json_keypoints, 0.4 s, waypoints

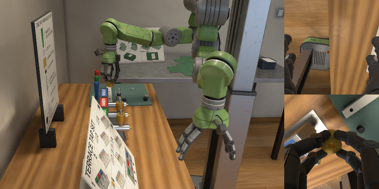R 494 -12 170, 1 0 -100, -38 -92 0, 4, tips 19 -8 144, 18 11 145, -18 15 146, -18 -16 146. L 115 596 188, 0 0 -100, 99 13 0, 126, tips 18 74 147, 18 -74 147, -18 -74 147, -18 74 147. Base. Camera 278 1280 648, 4 -92 -39, -100 -6 4
{"right": {"points": [493.7, -11.8, 289.8, 499.0, -1.3, 169.8, 489.9, -23.2, 169.9], "thumb": [19.4, -8.5, 144.2], "index": [18.4, 11.2, 145.3], "middle": [-18.4, 14.9, 146.0], "ring": [-18.4, -15.6, 146.4]}, "left": {"points": [115.1, 596.2, 308.2, 187.4, 606.0, 188.1, 42.6, 586.7, 188.3], "thumb": [18.4, 74.0, 146.6], "index": [18.4, -74.1, 146.5], "middle": [-18.4, -74.1, 146.5], "ring": [-18.4, 74.1, 146.5]}, "base": [0.0, 0.0, 0.000]}

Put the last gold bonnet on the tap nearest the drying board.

{"right": {"points": [452.1, 35.1, 319.8, 448.3, 44.7, 199.9, 454.7, 25.8, 199.8], "thumb": [18.3, -0.4, 140.2], "index": [18.4, -6.7, 136.3], "middle": [-17.4, -8.1, 135.0], "ring": [-18.4, 7.3, 135.5]}, "left": {"points": [114.7, 595.2, 308.3, 187.4, 604.9, 188.5, 42.5, 586.5, 188.2]}, "base": [-0.1, -0.3, 0.000]}
